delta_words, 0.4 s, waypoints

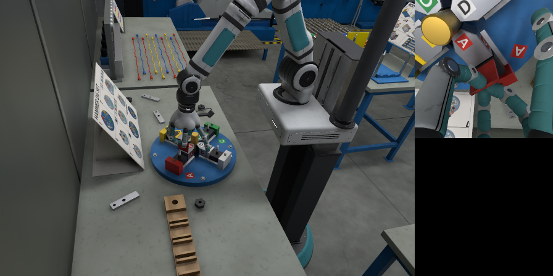R -34 716 860, -4 100 -6, -51 -7 -86, 3, tips 0 -8 132, 90 -29 145, 6 8 133, -6 9 133, -89 -29 145. Base. Camera 835, 5 62 78, 100 -8 0

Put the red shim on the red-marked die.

R left 1 down 9 near 2 tipnear 1 close 3t500516484i500500500m491484484r508485486l500500500 B500500500
